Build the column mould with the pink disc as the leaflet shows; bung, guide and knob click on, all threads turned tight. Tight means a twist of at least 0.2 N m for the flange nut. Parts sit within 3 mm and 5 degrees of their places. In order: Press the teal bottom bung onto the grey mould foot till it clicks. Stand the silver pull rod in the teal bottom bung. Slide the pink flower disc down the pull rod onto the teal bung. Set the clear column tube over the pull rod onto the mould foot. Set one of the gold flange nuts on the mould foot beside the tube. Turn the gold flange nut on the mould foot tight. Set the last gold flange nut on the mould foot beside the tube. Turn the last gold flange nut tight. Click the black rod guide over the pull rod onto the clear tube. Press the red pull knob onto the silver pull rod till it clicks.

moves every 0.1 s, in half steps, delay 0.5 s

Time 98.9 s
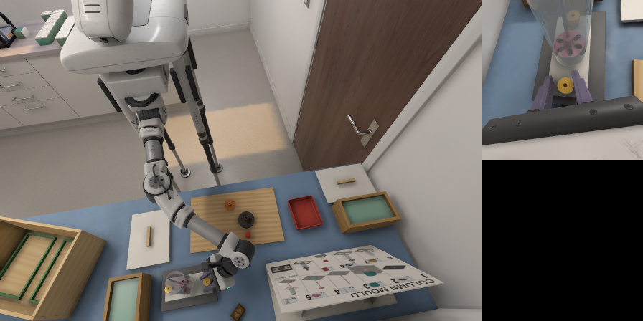C556 R456724270436571471458500591033e420669339

hold
hold
hold
hold
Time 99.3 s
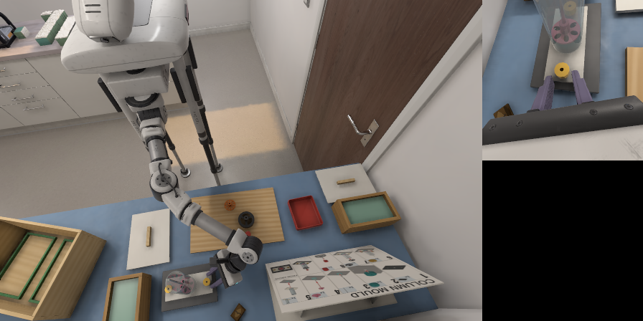C556 R462724273436571470458500591032e425670341

hold
R500502500
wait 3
R496498507
R489498510
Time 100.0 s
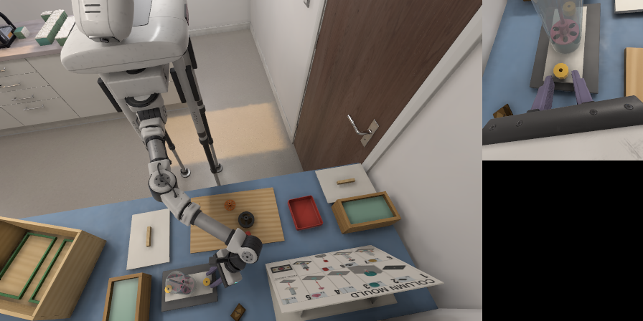C556 R462724273436571470458500591032e425670341

R470498499
R458500484
R467504473
R491506476
R526502492
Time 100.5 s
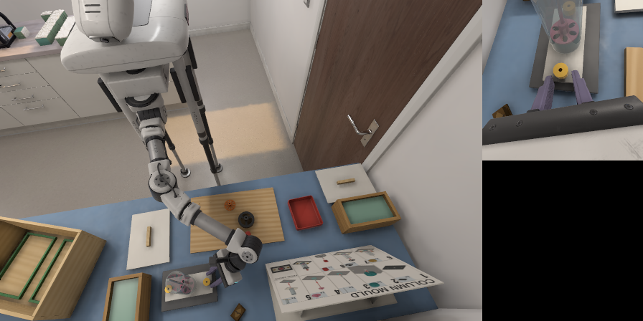C556 R461724274436571470458500591032e424670341

R546500513
R536498526
R508498526
R470500508
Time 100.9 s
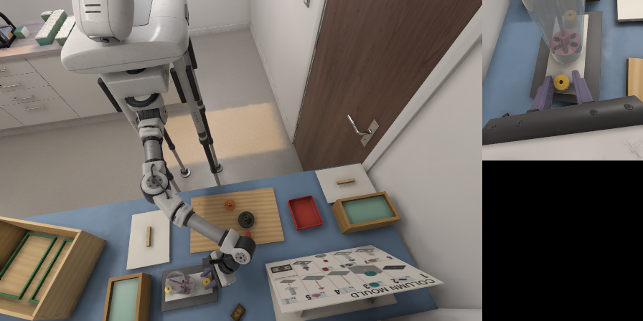C556 R456724271436571469458501591032e419669339

R454500487
R466502475
R491506476
R527502493
